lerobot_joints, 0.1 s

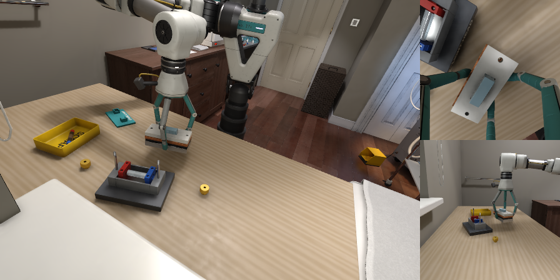R joints 107 35 -102 113 95 -81 -115, 565 -83 848, -1 0 -100, -98 -21 1, 62, tips 0 -46 199, 26 19 198, -28 19 198. Torso joints 256. Base. Camera 1042 172 1214, -80 -22 -55, -35 93 14
{"j1.pos": 107.0, "j2.pos": 35.2, "j3.pos": -102.2, "j4.pos": 113.2, "j5.pos": 95.0, "j6.pos": -81.4, "j7.pos": -115.3, "grip.pos": 35, "thumb_x.pos": 0.0, "thumb_y.pos": -45.7, "thumb_z.pos": 199.1, "index_x.pos": 26.5, "index_y.pos": 19.0, "index_z.pos": 198.4, "middle_x.pos": -28.3, "middle_y.pos": 18.6, "middle_z.pos": 198.1, "t1.pos": 256.4, "forward.pos": 0.0, "left.pos": 0.0, "turn_left.pos": 0.0}

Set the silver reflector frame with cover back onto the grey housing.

{"j1.pos": 110.6, "j2.pos": 33.4, "j3.pos": -99.7, "j4.pos": 107.1, "j5.pos": 100.1, "j6.pos": -85.1, "j7.pos": -119.8, "grip.pos": 27, "thumb_x.pos": 0.0, "thumb_y.pos": -13.6, "thumb_z.pos": 192.5, "index_x.pos": 21.3, "index_y.pos": -5.2, "index_z.pos": 194.0, "middle_x.pos": -24.0, "middle_y.pos": -2.6, "middle_z.pos": 194.1, "t1.pos": 256.8, "forward.pos": -0.1, "left.pos": -0.1, "turn_left.pos": 0.0}
